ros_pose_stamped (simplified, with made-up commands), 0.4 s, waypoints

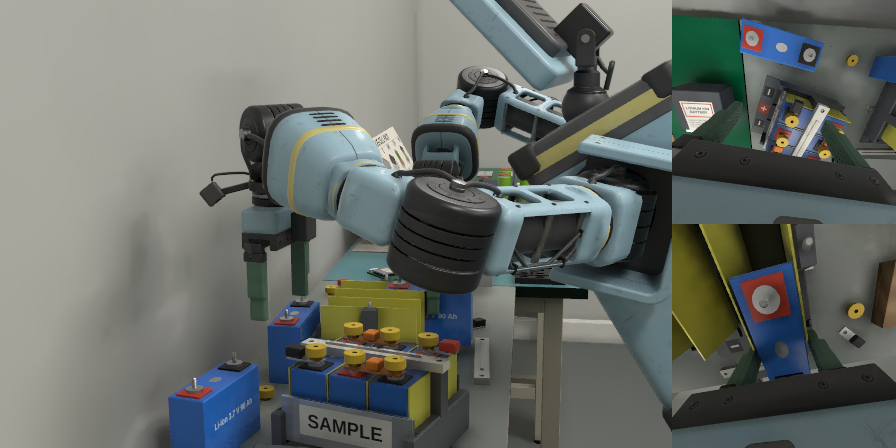R 386 -61 84, 0 0 -100, 18 -98 -1, 61. L 457 403 204, 0 0 -100, 0 -100 0, 110. Base. Camera -34 1432 511, 37 -91 -18, -93 -37 -2
right_pose: {position: {x: 0.3864, y: -0.0613, z: 0.0836}, orientation: {x: -0.996, y: -0.090, z: 0.002, w: 0.002}}
right_gripper: {position: 0.0611}
left_pose: {position: {x: 0.4573, y: 0.4032, z: 0.2040}, orientation: {x: 1.000, y: 0.001, z: 0.001, w: 0.001}}
left_gripper: {position: 0.1100}
base: {forward: 0.0000, left: 0.0000, turn_left: 0.000}

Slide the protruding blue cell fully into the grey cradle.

right_pose: {position: {x: 0.3409, y: -0.0687, z: 0.0786}, orientation: {x: -0.996, y: -0.090, z: 0.000, w: 0.004}}
left_pose: {position: {x: 0.4574, y: 0.4034, z: 0.2034}, orientation: {x: 1.000, y: 0.001, z: 0.000, w: 0.000}}
base: {forward: -0.0001, left: -0.0002, turn_left: 0.000}
